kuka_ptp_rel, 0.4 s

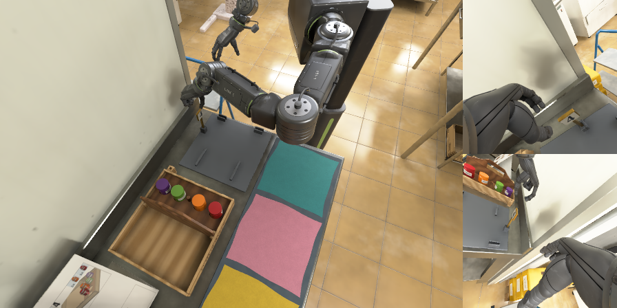R joints 138 12 -139 140 46 -43 124, 378 -29 222, 0 0 -100, 92 39 0, 81, tips 13 -10 103, 18 89 104, 3 90 105, -11 90 102, -24 88 86. L joints 88 66 -94 119 64 -54 37, 507 216 208, 0 1 -100, -92 40 0, 32, tips 12 -17 104, 20 -62 105, 5 -62 105, -8 -34 55, -18 -33 50. Torso joints 842. Base. Camera 381 839 857, 0 -53 -85, -100 5 -3

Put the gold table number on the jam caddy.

R: PTP_REL {A1 0.00, A2 0.02, A3 0.01, A4 0.05, A5 -0.03, A6 -0.05, A7 0.03}
L: PTP_REL {A1 -2.72, A2 -1.89, A3 -0.74, A4 0.05, A5 -3.23, A6 1.76, A7 0.68}
L: GRIP(32.2)
